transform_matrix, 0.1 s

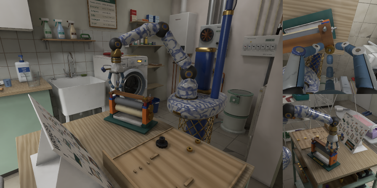R 483 -244 200, 1 -1 -100, -48 -88 0, 33, tips 0 -25 146, 21 12 146, -21 12 146. Base. Camera 1005 517 444, -66 -69 -30, -72 69 1
matrix: 0.876 -0.482 0.008 0.483 -0.482 -0.876 -0.008 -0.244 0.011 0.003 -1.000 0.200; gripper: 0.033; thumb: 0.000 -0.025 0.146; index: 0.021 0.012 0.146; middle: -0.021 0.012 0.146
base: 0.000 0.000 0.000

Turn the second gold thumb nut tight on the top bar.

matrix: 1.000 -0.012 0.006 0.483 -0.012 -1.000 -0.004 -0.244 0.006 0.004 -1.000 0.199; gripper: 0.034; thumb: 0.000 -0.026 0.147; index: 0.022 0.012 0.147
